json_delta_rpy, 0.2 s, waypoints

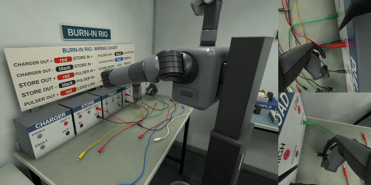R 593 -213 43, 28 43 -86, -12 -87 -48, 0, tips 17 34 108, 25 56 109, 6 45 63, -14 43 56. L 576 -67 67, 48 -64 -61, 51 -37 78, 12, tips 17 -27 108, 26 -67 109, 6 -44 75, -13 -40 67. Base. Camera -243 677 495, 69 -64 -33, -68 -73 0

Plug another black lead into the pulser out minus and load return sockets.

{"right": {"position": {"x": 4.7, "y": 3.9, "z": -4.6}, "rotation": {"roll": 0.1, "pitch": 0.0, "yaw": 0.0}, "thumb": {"thumb_x": 2.8, "thumb_y": 6.8, "thumb_z": -2.6}, "index": {"index_x": -1.0, "index_y": -7.1, "index_z": -4.4}, "middle": {"middle_x": 0.0, "middle_y": 0.0, "middle_z": -0.1}, "ring": {"ring_x": 0.1, "ring_y": 0.0, "ring_z": -0.1}}, "left": {"position": {"x": -19.0, "y": 20.5, "z": 2.6}, "rotation": {"roll": 0.8, "pitch": -0.6, "yaw": -0.9}, "thumb": {"thumb_x": -0.2, "thumb_y": 0.2, "thumb_z": -0.2}, "index": {"index_x": -0.1, "index_y": -0.5, "index_z": -0.1}, "middle": {"middle_x": 0.0, "middle_y": 0.0, "middle_z": 0.1}, "ring": {"ring_x": -0.1, "ring_y": 0.0, "ring_z": 0.1}}}
